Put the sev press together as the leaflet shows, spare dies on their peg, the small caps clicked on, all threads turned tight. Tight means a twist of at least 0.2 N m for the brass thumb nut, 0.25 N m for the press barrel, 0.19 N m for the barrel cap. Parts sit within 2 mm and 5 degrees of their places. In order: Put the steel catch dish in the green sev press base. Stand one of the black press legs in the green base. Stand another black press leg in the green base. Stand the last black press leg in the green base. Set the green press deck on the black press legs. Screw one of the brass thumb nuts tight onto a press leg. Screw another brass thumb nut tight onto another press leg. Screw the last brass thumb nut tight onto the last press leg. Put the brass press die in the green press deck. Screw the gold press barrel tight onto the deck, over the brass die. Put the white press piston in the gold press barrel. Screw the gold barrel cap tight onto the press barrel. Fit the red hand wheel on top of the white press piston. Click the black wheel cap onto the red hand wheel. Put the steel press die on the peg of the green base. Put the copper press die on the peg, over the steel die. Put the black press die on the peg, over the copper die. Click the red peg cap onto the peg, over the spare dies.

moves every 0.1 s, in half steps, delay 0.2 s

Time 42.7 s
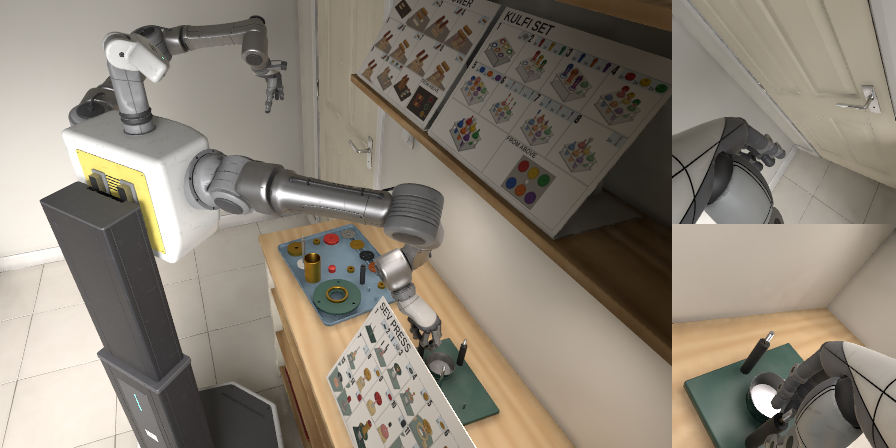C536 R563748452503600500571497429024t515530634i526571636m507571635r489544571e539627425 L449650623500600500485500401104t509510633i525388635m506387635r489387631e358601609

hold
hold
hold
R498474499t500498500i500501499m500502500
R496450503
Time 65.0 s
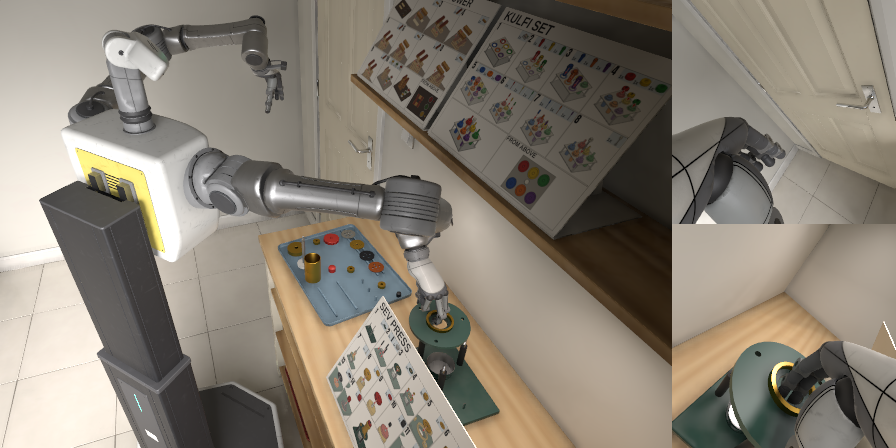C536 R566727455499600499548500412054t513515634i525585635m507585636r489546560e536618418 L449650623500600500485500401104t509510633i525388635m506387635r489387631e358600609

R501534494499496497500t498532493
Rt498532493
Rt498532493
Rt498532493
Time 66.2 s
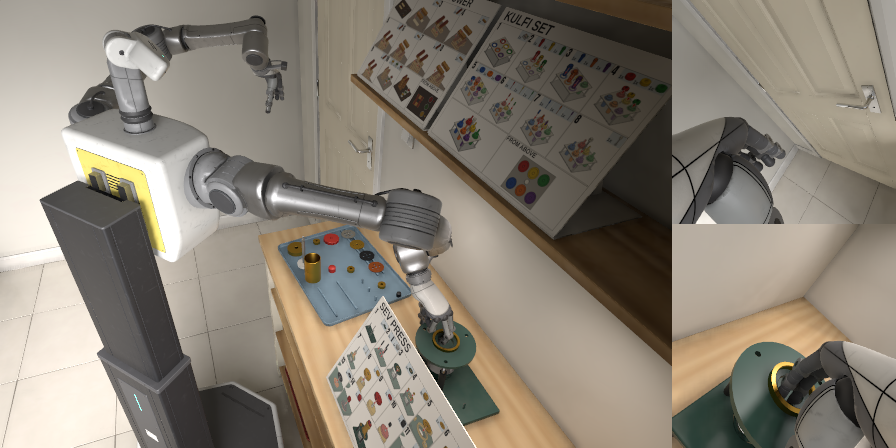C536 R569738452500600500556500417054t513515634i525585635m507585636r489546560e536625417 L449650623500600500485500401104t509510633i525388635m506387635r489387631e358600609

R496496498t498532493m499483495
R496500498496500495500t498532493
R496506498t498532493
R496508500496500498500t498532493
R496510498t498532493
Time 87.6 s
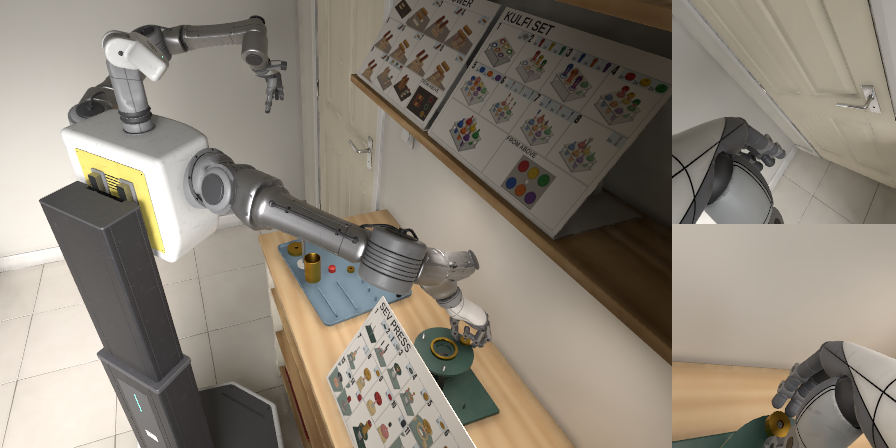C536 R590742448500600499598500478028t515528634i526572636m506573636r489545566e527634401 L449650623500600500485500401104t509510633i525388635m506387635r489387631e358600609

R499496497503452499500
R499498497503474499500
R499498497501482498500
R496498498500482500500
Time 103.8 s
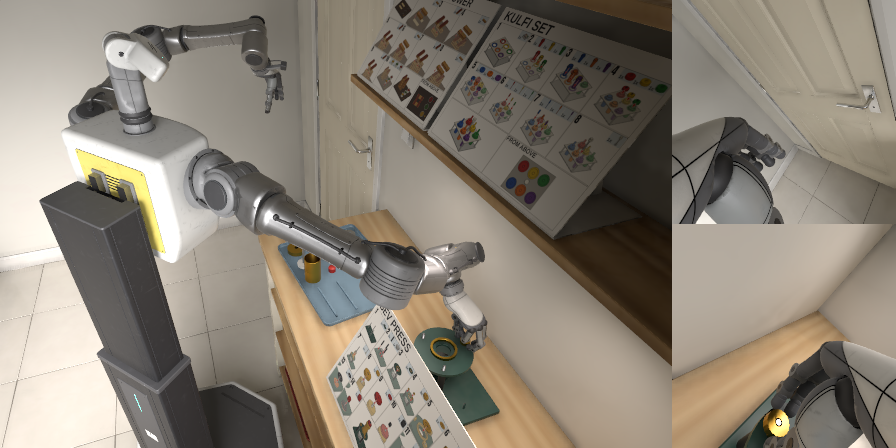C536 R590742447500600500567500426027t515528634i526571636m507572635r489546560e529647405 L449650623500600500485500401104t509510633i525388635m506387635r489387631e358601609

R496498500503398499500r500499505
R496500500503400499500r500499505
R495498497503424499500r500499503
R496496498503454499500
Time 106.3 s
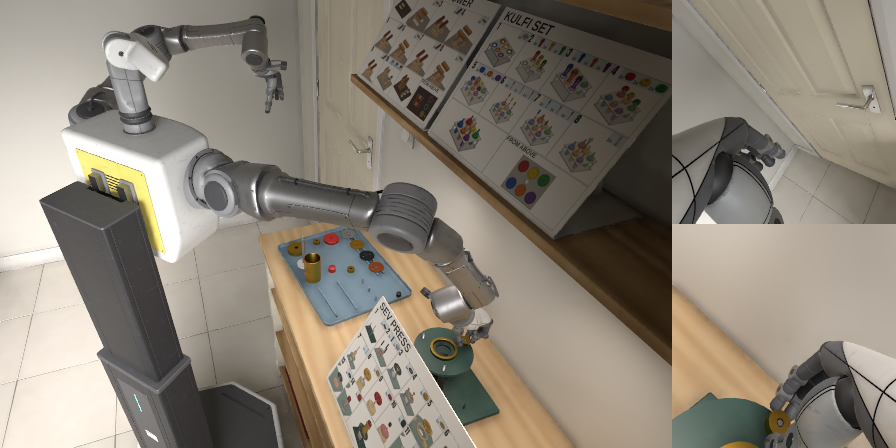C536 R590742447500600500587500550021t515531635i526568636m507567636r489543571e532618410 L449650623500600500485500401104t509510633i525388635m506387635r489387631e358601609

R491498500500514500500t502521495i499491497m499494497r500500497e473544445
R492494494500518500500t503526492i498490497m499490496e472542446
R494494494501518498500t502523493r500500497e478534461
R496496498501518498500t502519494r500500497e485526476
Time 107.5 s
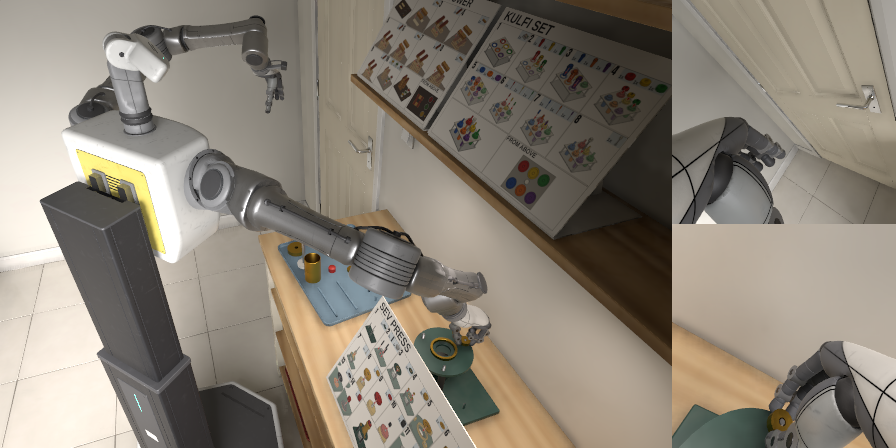C536 R590743448500600500598500519017t516533634i527565635m506567635r489545562e523632395 L449650623500600500485500401104t509510633i525388635m506387635r489387631e358601609

R496496498500594500500t501521493
R496494498498600499500t501521493
R495494497498600499500t501521493
R495494497498600499500t501521493
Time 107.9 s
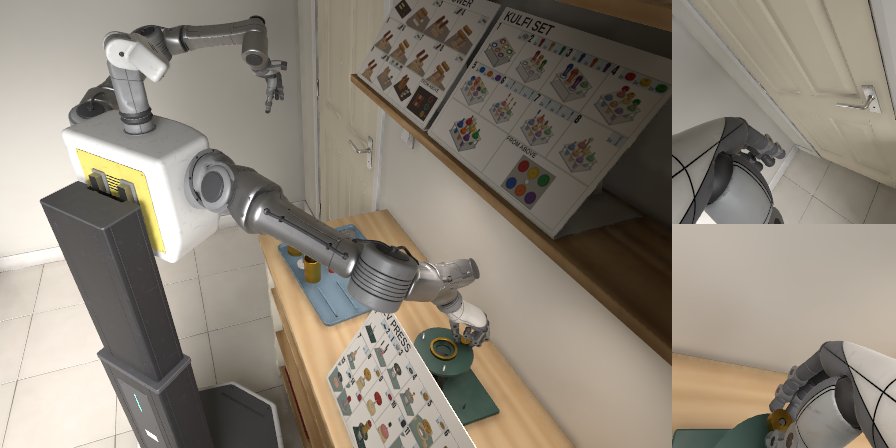C536 R590743448500600501597501474017t516533634i526566635m506567635r489546560e523641395 L449650623500600500485500401104t509510633i525388635m506387635r489387631e358601609

R495494497499600502500t501521493
R495494497499600502500t501521493
R493496496499598502500t501521493
R492496498497596501500t501521493m500489496e527530576
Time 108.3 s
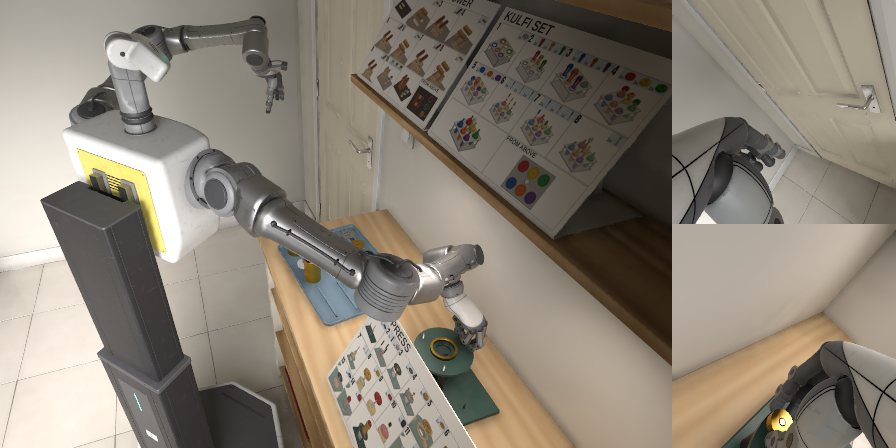C536 R590743448500600501555501417017t516533634i526565635m506567635r489547560e527655405 L450650623500600500485500401104t509510633i525388635m506387635r489387631e358601609

R492494498497568501500t501521493e527506560
Rt501521493
Rt501521493
R492494498t501521493
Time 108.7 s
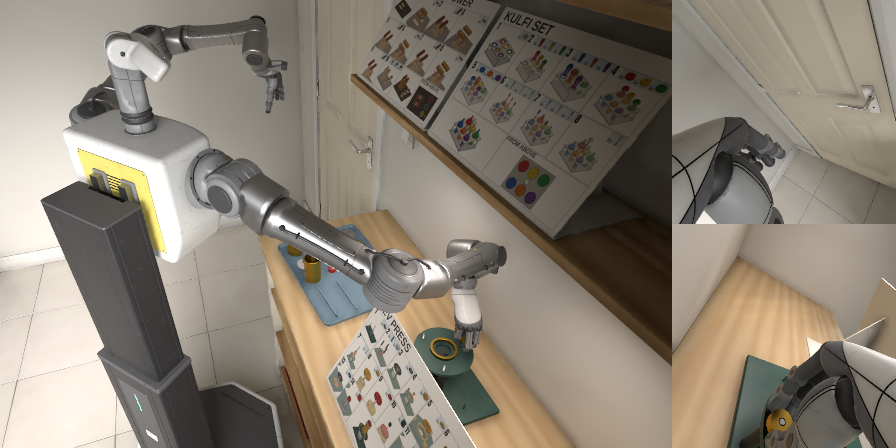C536 R590743447500600500495500400017t516533634i526566635m507567635r489547560e531662418 L450650623500600500485500401104t509510633i525388635m506387635r489387631e358600609

R494496499500500500500t501521493
Rt501521493
Rt501521493
Rt501521493
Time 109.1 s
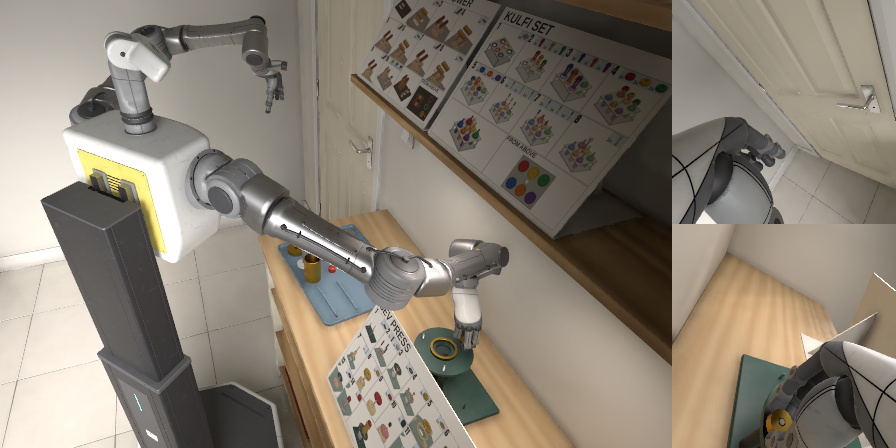C536 R590743447500600500492500400017t516533634i526566635m507567635r489547560e532662419 L449650623500600500485500401104t509510633i525388635m506387635r489387631e357601609

Rt500520494m499490496
R494494499500496500500t500510497i499494498m500495498
R494494499500494500500t500499500i500501500m501500500
R492494498502492501500m500501500
R494494499502490501500
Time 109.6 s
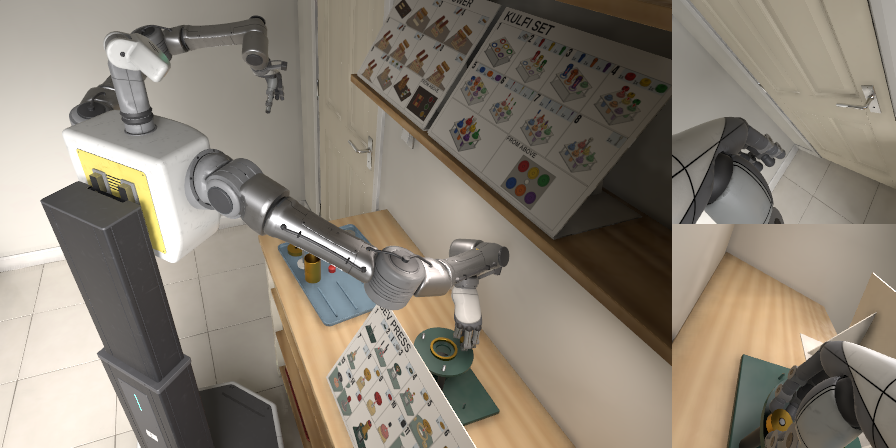C536 R590743447500600499493499400018t516533634i526566635m507568636r489547560e532662419 L450650623500600500485500401104t509510633i525388635m506387635r489387631e358601609

R496494498500466500500t500499500i499500500m500501500
R498496499500430500500i499500500m500502500
R496494498501406498500t499496500i499504499m500505500r500499501e490446447
R496492498501400498500r500498505
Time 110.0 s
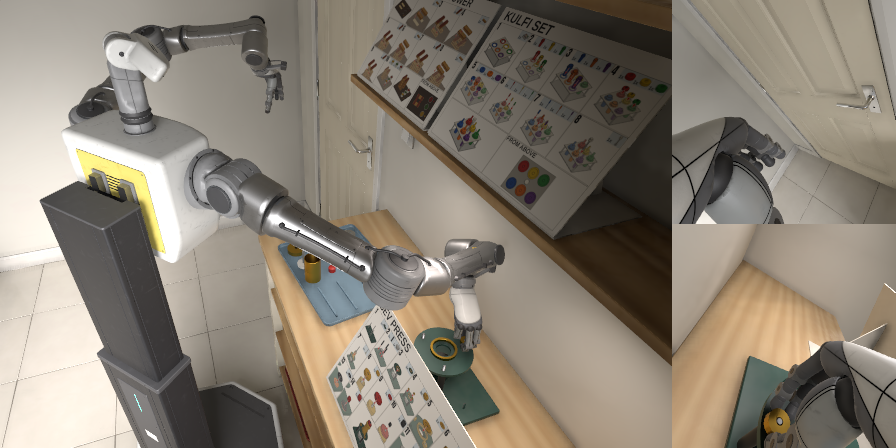C536 R590742447500600500510500400022t515531635i526569636m507569636r489547560e532660417 L449650623500600500485500401104t509510633i525388635m506387635r489387631e358601609

R496492498502398501500m500502500r500499506
R496496498502398501500t500501500r500499506e484426453
R496496498502398501500r500499505
R497496501503398499500r500498505
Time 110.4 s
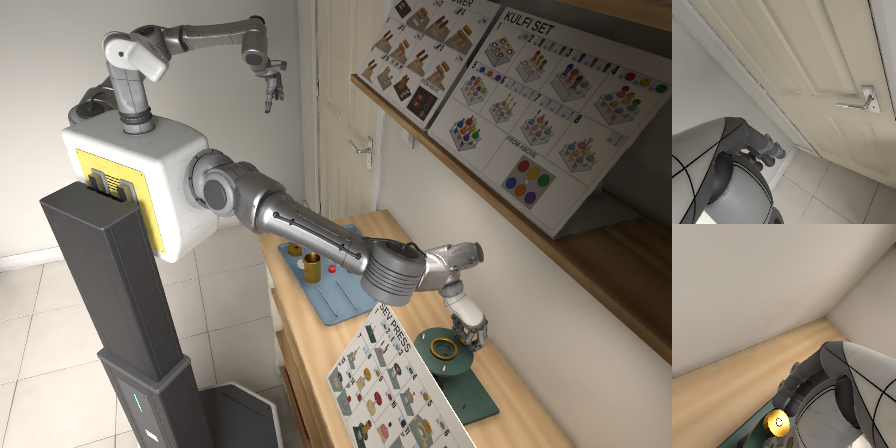C536 R590742447500600500572500431029t515527635i525573635m507573636r489545566e529646406 L449650623500600500485500401104t509510633i525388635m506387635r489387631e358601609

R497496501503396499500
R496500500503398499500
R496498498501416498500
R496496498503448499500
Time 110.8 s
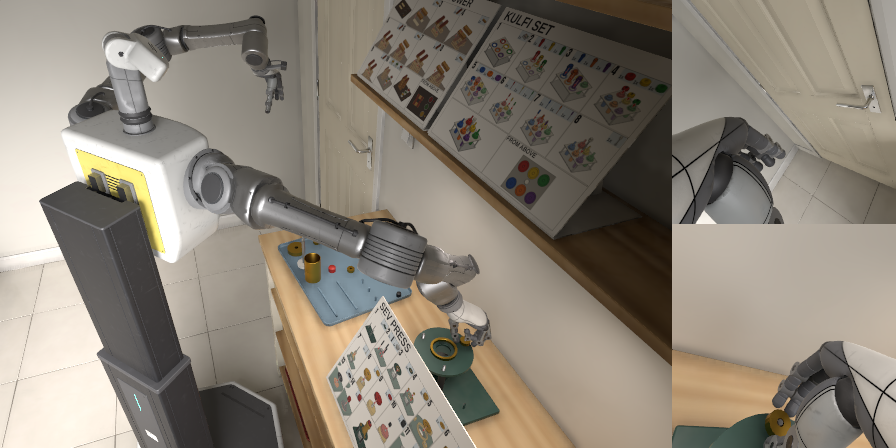C536 R590742448499600499600500496028t515529635i525573635m507573636r489543571e527630400 L449650623500600500485500401104t509510633i525388635m506387635r489387631e358601609

R496496498502468501500
R496498498502476501500t500499500
R496498498501476498500
R496498498501478498500
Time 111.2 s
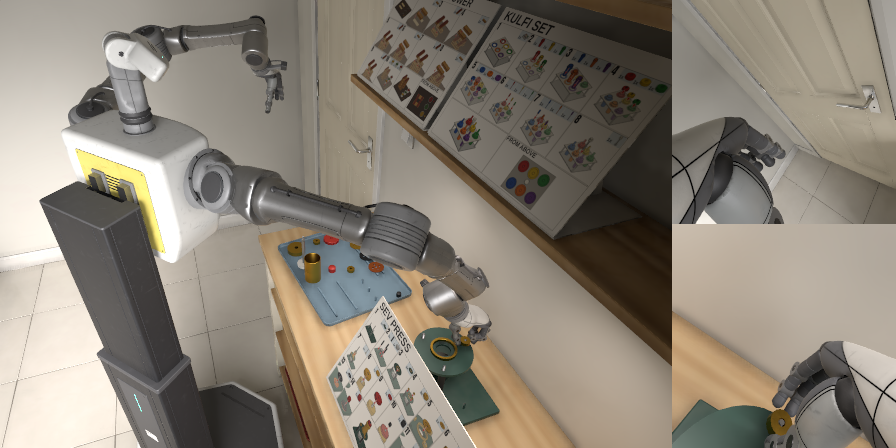C536 R589742448499600499595501533027t515530634i525573635m507573636r489543571e528623403 L449650623500600500485500401104t509510633i525388635m506387635r489387631e358601609

R496498500500478500500t500498500
R496498498500478500500
R496496498501478498500
R493496496502484501500
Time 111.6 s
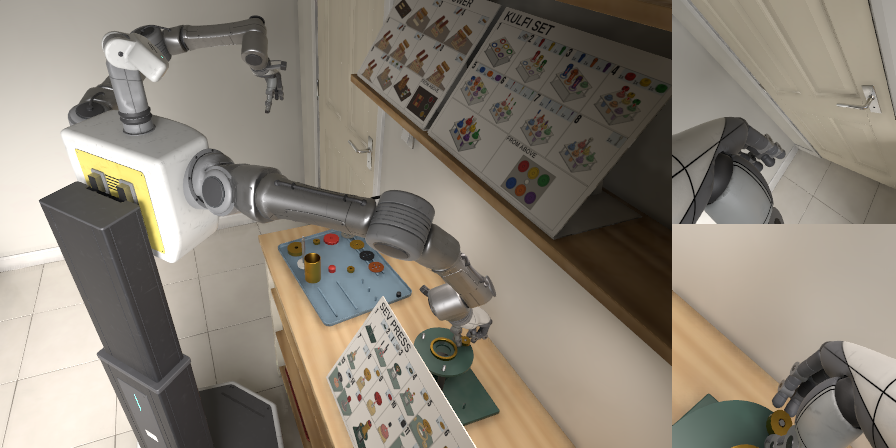C536 R590743448500600499588500547027t515529634i525573635m507573636r489543571e531620407 L449650623500600500485500401104t509510633i525388635m506387635r489387631e358601609

hold
hold
Rt500501500
hold
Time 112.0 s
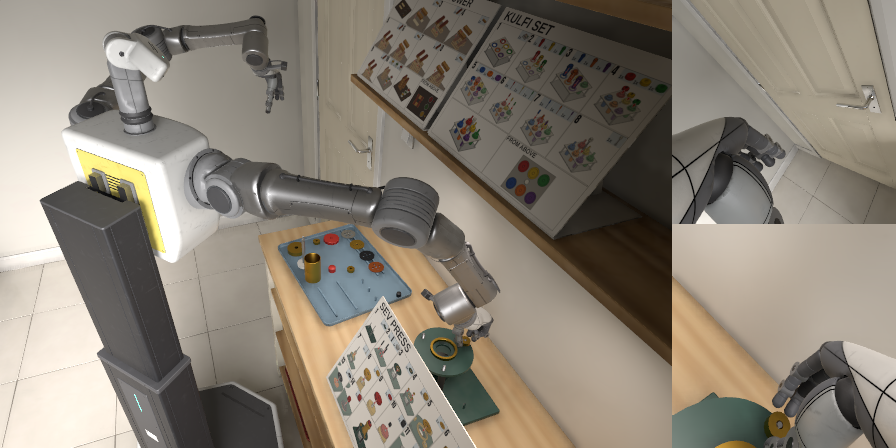C536 R590742448500600500583500555029t515528634i525573635m507573636r489543571e533617412 L449650623500600500485500401104t509510633i525388635m506387635r489387631e358601609

hold
R494498499500508500500
R493500501500514500500
R493502501500516500500e487524470 Le505502498
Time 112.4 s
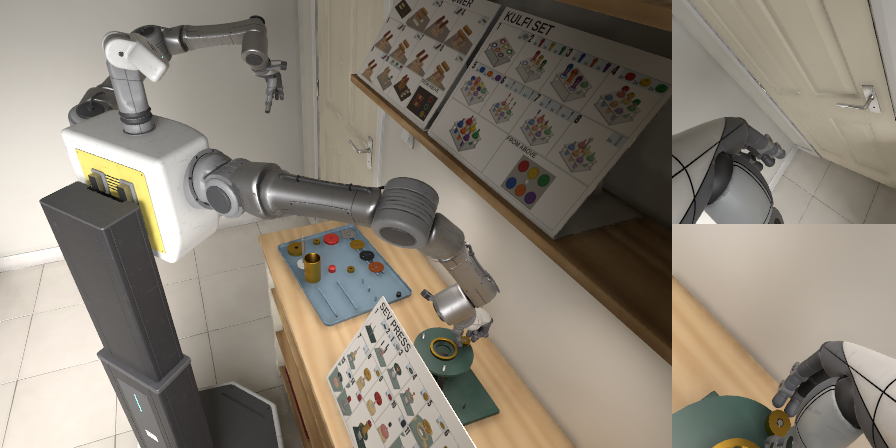C536 R590742448500600500584500555028t515529634i525573635m507573636r489543571e533617412 L449650623500600500485500401104t509510633i525388635m506387635r489387631e358601609

R492502502501516498500e476536451
R493498496500518500500e468544437
R494496494500518500500
R497496494501520498500
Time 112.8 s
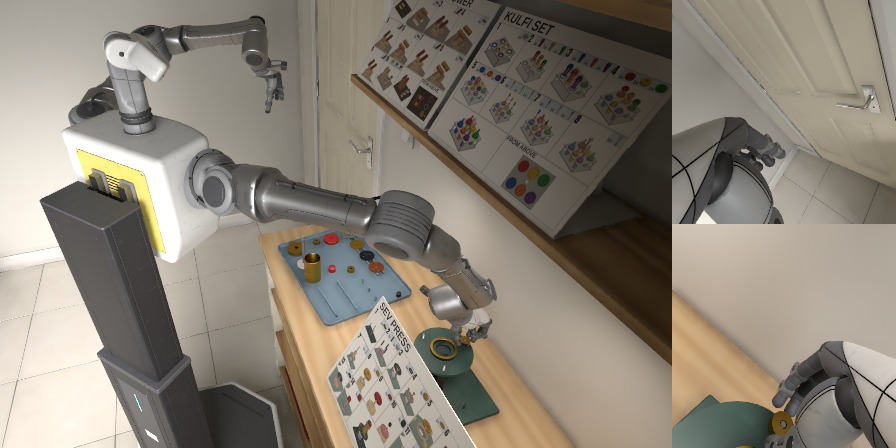C536 R589743448500600500589500545026t515530634i525573635m507573636r489543571e530620407 L449650623500600500485500401104t509510633i525388635m506387635r489387631e358601609

R496498498501526498500t499497500
R496498498501528498500
R496498498498526499500t499496500
R496498500498518499500e490530488
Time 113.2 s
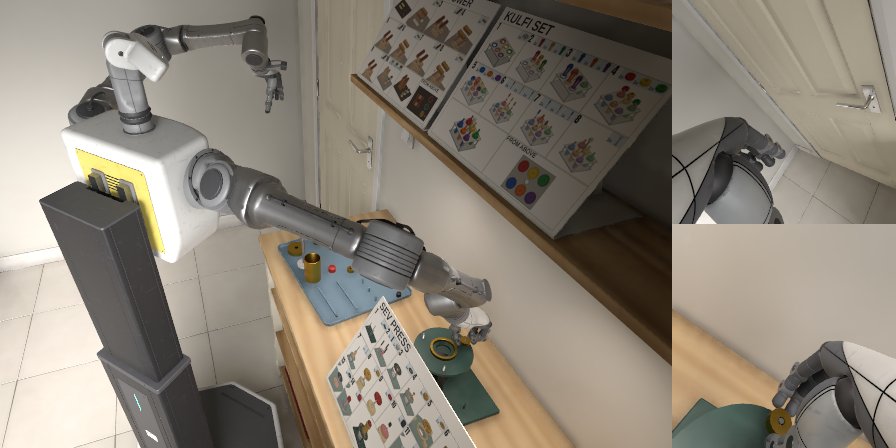C536 R589743447499600500596500530026t515530634i525573635m507573636r489543571e525628397 L449650623500600500485500401104t509510633i525388635m506387635r489387631e358600609

Rt499496501
hold
R496498500
Rm500499500
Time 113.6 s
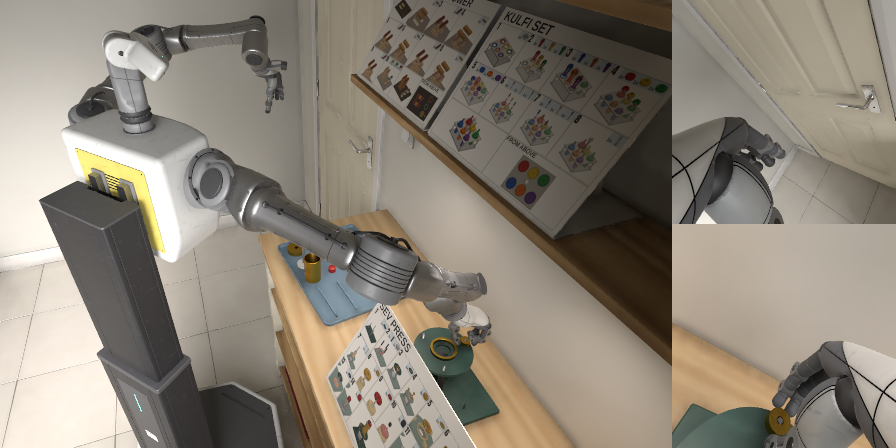C536 R590742447500600500598500519027t515530634i525573635m507573636r489543571e522633393 L449650623500600500485500401104t509510633i525388635m506387635r489387631e358600609

Rt500502501i500497501m500495500
R496498498501504498500t501504500i500496500m500494499
Rt501504500i500495500m500494500
R496496498500506500500t501505500i500494500m500499500
Rt500503499i500499500m500498499
R496498500500506500500t501511497i499495498m500494497r500501498
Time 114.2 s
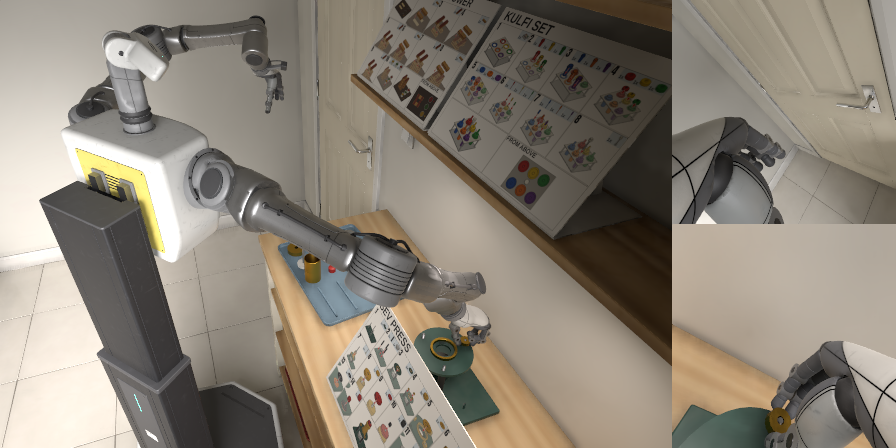C536 R590743447500600500598500518021t515532634i526570635m507569636r489543571e522634393 L449650623500600500485500401104t509510633i525388635m506387635r489387631e358600609

R496498500500532500500t501516495i499493497m499491496r500500497
R497496501500566500500t501515496r500500497
R497496501500590500500t501515495i499493498r500500497
R497496501498596499500t501517494i498491497m500492497r500500497
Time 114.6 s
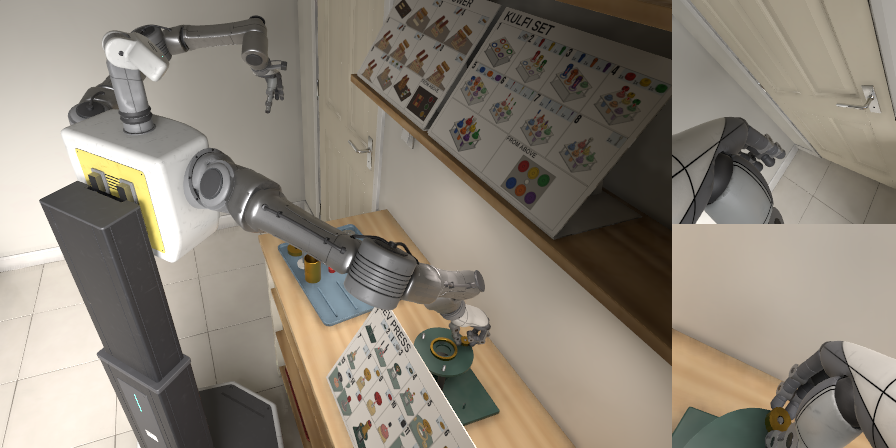C536 R589743447500600500600500508019t516534634i526569635m507569635r489544569e521636392 L449650623500600500485500401104t509510633i525388635m506387635r489387631e358600609

R498496499498598499500t502520493i498490497m500492497r500500497e517580545
R498496499498598499500t501520494r500501497
R498496499498598499500t501520493r500501497
R498496499497598501500t501520493r500501497
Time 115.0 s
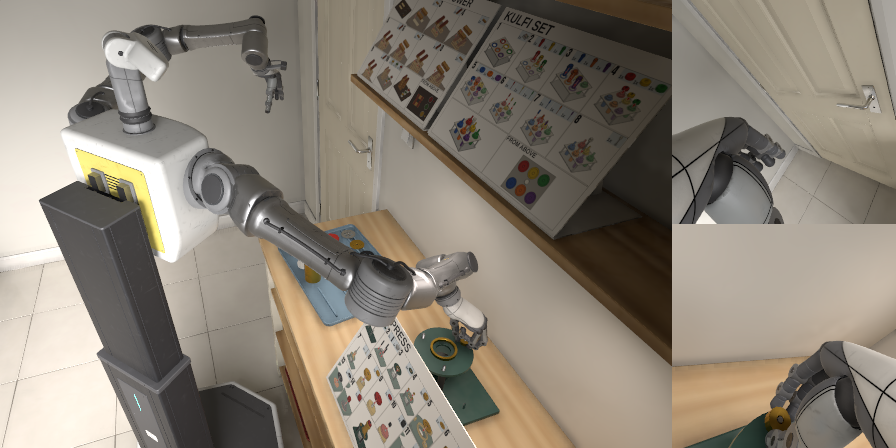C536 R589743447500600501584501446017t516534634i526568635m506567635r489543566e522651397 L449650623500600500485500401104t509510633i525388635m506387635r489387631e358600609

R496496498499598502500t501520493r500501497e534536580
R497496496497598501500t501520493e537514579
R497494496498570499500t501520493r500501499
R497494496498534499500t501520493r500501499
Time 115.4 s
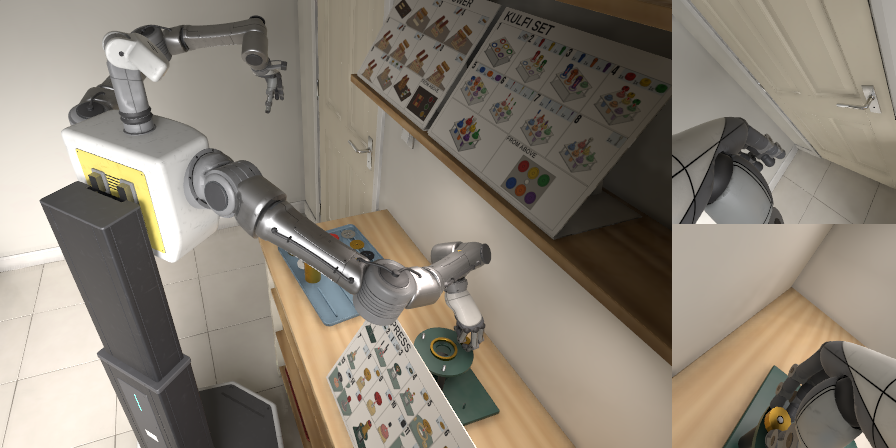C536 R589743448500600501530501405017t516534634i526568635m506566635r489545562e527662410 L449650623500600500485500401104t509510633i525388635m506387635r489387631e358600609

Rt501520493
R496496495t501520493
R496496498500500500500t501520493
Rt501520493
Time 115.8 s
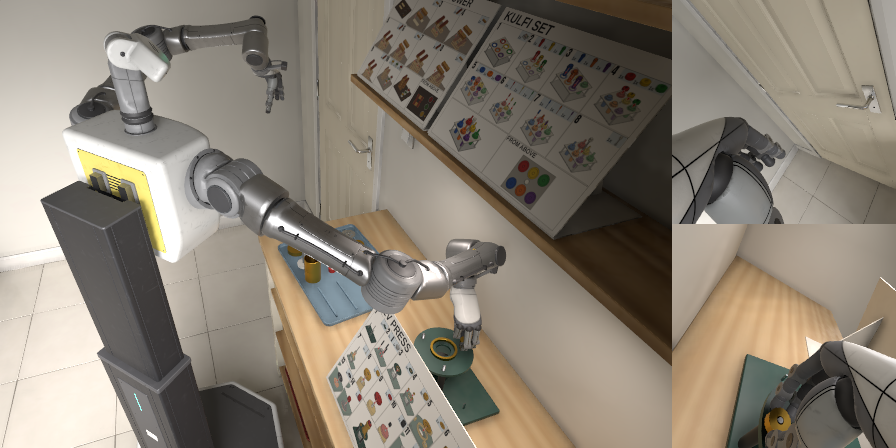C536 R589743448500600500498500400017t516534634i526568635m506566635r489546560e530663417 L449650623500600500485500401104t509510633i525388635m506387635r489387631e358600609

Rt501520493
Rt501520493
Rt501520493
R496496498t501520493
Rt501520493
Rt501520493
Rt501520493
Rt500512496i498494498m500496498
R496496495500498500500t500502500i500499500m500499500
R497494494500494500500t500499500i500501500m500501500
R496494495500492500500
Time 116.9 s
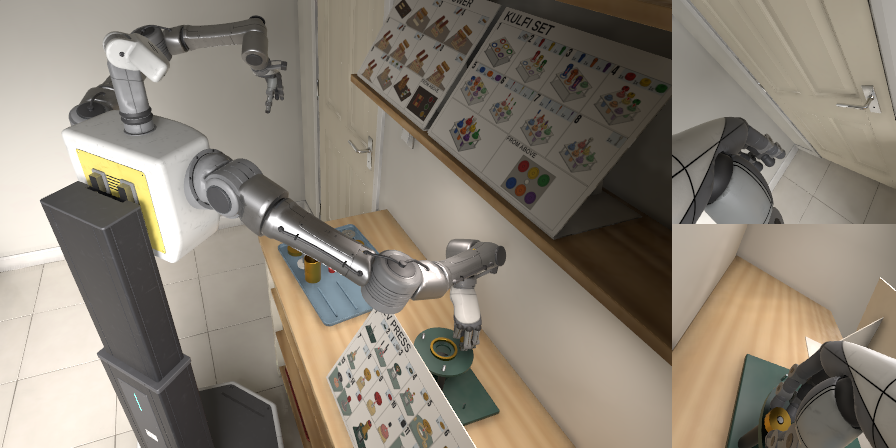C536 R589743448500600500498500400018t516533634i526568635m506566635r489546560e531663417 L449650623500600500485500401104t509510633i525388635m506387635r489387631e358601609

R496496498500478500500t500501499i500501500m500501500
R496496498500446500500t500501499i500502500m500502500
R496494498500418500500t500499499i500503500m500504500
R496492498500406500500e486444445
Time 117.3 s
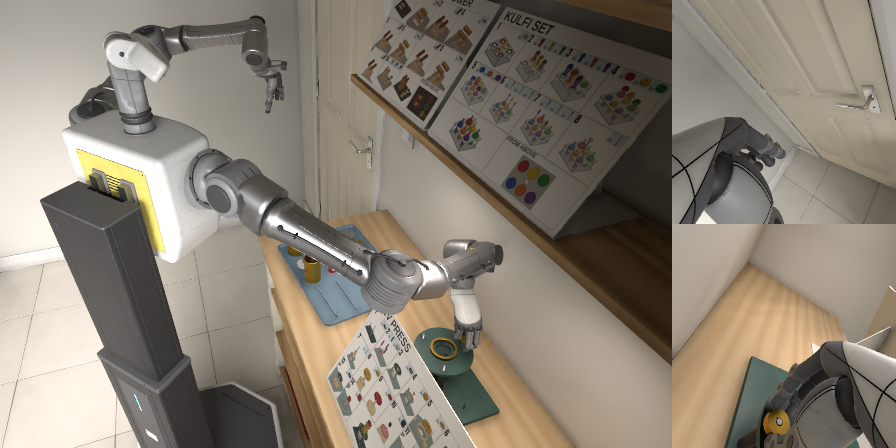C536 R589743447500600500511500401022t515530634i526569635m506568635r489546560e530662415 L449650623500600500485500401104t509510633i525388635m506387635r489387631e358601609

R496492498501404498500m500502500e484440446
R496496500503404499500e483434450
R496498500502402501500t500500501m500501500r500499503
R496498500502404501500
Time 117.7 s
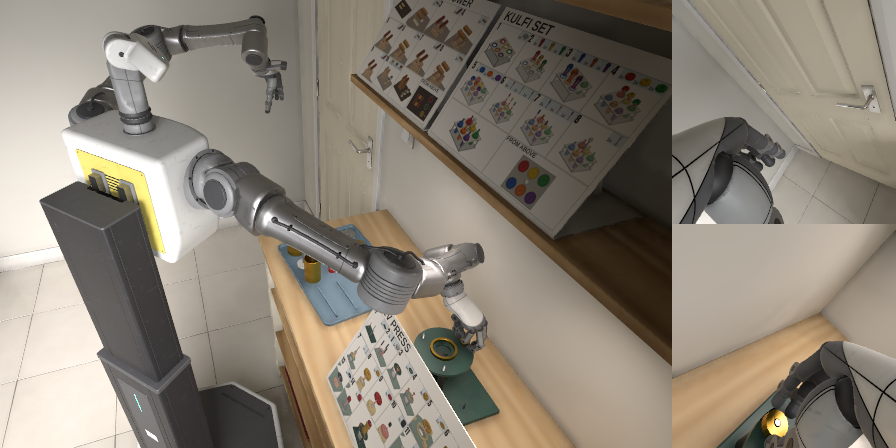C536 R590742447500600499569499428026t515529633i526572635m506571635r489546560e528650405 L449650623500600500485500401104t509510633i525388635m506387635r489387631e358601609

R497498501503404499500r500498505
R497498501503404499500r500499506
R496498500503418499500t500499500m501500500r500499506
R496496498503452499500t500499500r500499505
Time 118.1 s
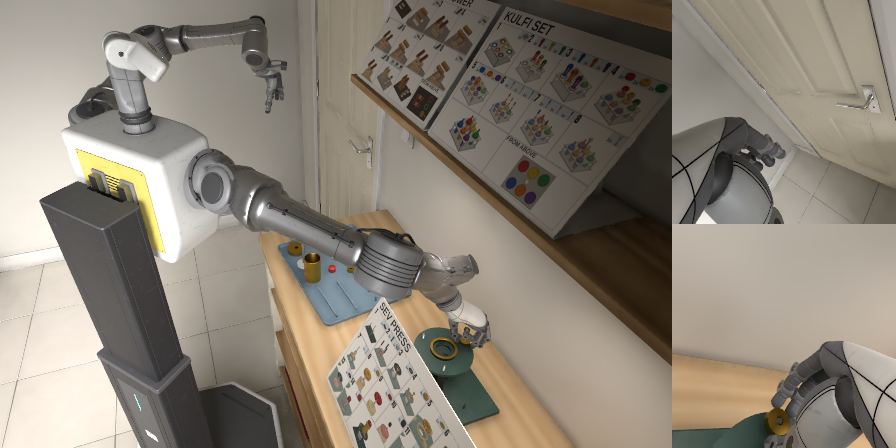C536 R590742447500600499599500487026t515529634i526572635m506572635r489544565e526635398 L449650623500600500485500401104t509510633i525388635m506387635r489387631e358601609

hold
Rr500500501
Rt500498500
hold
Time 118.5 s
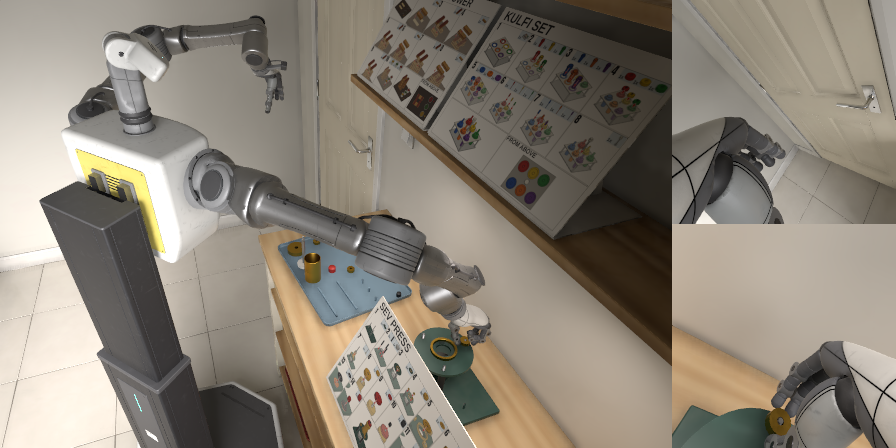C536 R589742447500600500599500517026t515530634i526572635m507572635r489543570e526627399 L449650623500600500485500401104t509510633i525388635m506387635r489387631e358601609

hold
Rt500498500
R498498499
hold
Rt500498501
R496496498
Ri499500500r500500501
Rt500503500i499496500m500496500
R496498500500502500500t501505500
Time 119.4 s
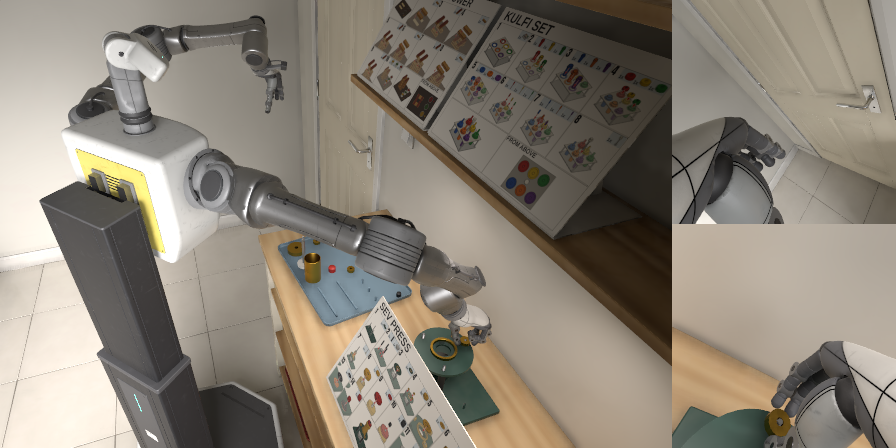C536 R590742447500600500599500516027t515529634i526572635m507572635r489544570e526627399 L449650623500600500485500401104t509510633i525388635m506387635r489387631e358601609

R496498500500504500500t501505500i500496500m500496500
R496496498500506500500t500500499i500495500m500495500
R496496498498506499500t501506498i500497499m500497499
R496498500498508499500t501515496i499494498m499494497r500500497
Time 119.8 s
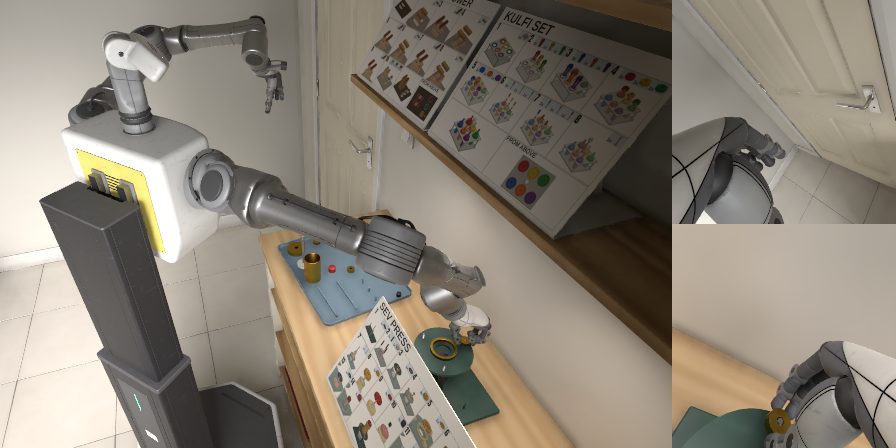C536 R590743447500600500599500515021t515531635i525569635m507569635r489544571e526628399 L449650623500600500485500401104t509510633i525388635m506387635r489387631e358601609

R496498500500534500500t502523493i498492497m499492496
R496496498500568500500t502522493i498491497m499491496r500500497
R496496498500588500500t502521493r500500497e497578501
R498496499498596499500t502520494i499490497r500500497
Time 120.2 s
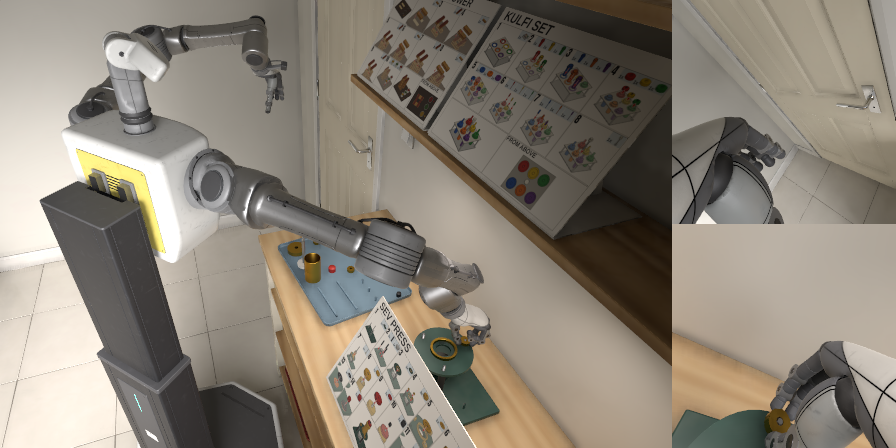C536 R590743447500600500600500504018t516533634i526568635m506567635r489544569e526630398 L449650623500600500485500401104t509510633i525388635m506387635r489387631e358601609

R498496499498596499500t502520494r500500497
R498496499498596499500t502521493i498490497r500501497
R498496499498596499500t502521493r500501497
R499496497498596499500t502521493r500501497e517576561
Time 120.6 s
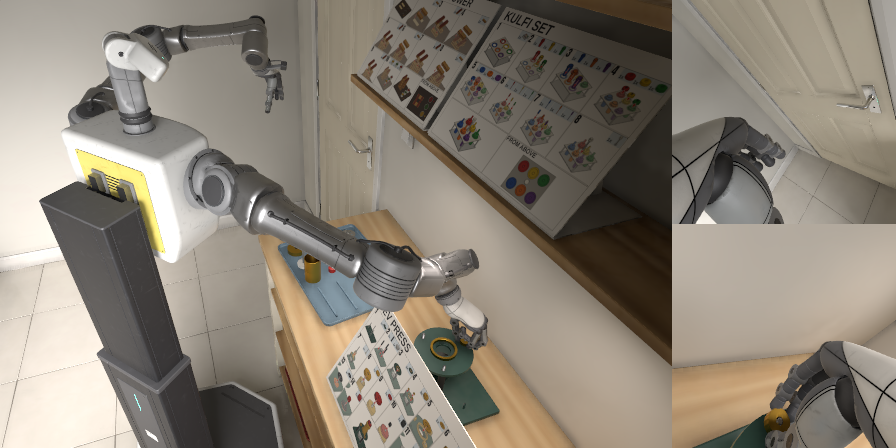C536 R590743447500600500582501443017t516533634i526567635m506566634r489544565e526645400 L449650623500600500485500401104t509510633i525388635m506387635r489387631e358601609

R499496497498596499500t501521493r500501497
R497496496500594500500t501521493
R496496498497566501500t501521493r500501499
R497496496497530501500t501521493r500501499
